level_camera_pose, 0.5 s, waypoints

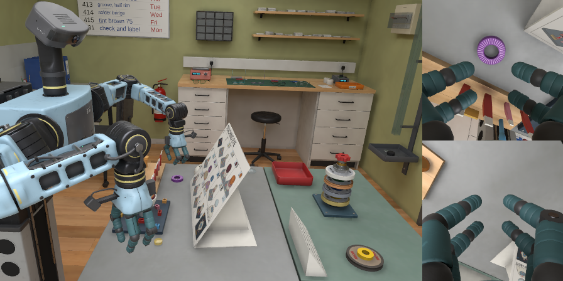R -150 439 580, 0 100 0, -64 0 77, 24, tips 19 -20 132, 19 20 131, -19 20 131, -19 -20 131. L -126 559 1241, -1 100 -1, 52 0 -85, 35, tips 19 26 112, 19 -26 112, -19 -26 112, -19 26 111. Base. Camera 638, 1 34 94, 100 -3 0
R462610395500600500436500577024t500500500i500500500m500500500r500500500 L468640560499600499552500415035t500500500i500500500m500500500r500500500 B500500500

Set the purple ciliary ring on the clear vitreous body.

Rr500499500 L469647562500600500547500412040t500502500i500497500m500497500r500503500
